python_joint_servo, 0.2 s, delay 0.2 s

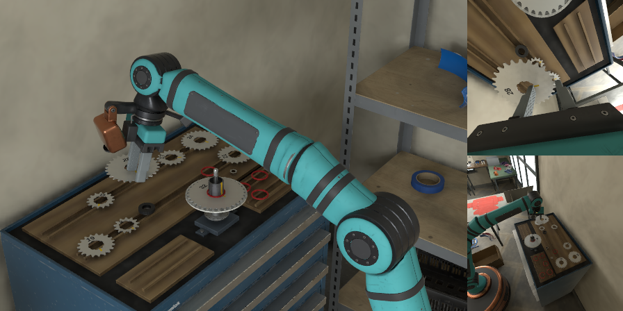R joints 23 17 61 14 95 -64, 795 -255 173, 20 18 -96, -68 73 0, 40. Camera 216 1048 1073, 23 -82 -52, -96 -26 -1
arm.servo_j([0.403, 0.301, 1.058, 0.243, 1.660, -1.114])
arm.gripper.move(0.040)

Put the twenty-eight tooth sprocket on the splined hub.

arm.servo_j([0.524, 0.175, 1.172, 0.264, 1.744, -1.379])
arm.gripper.move(0.000)
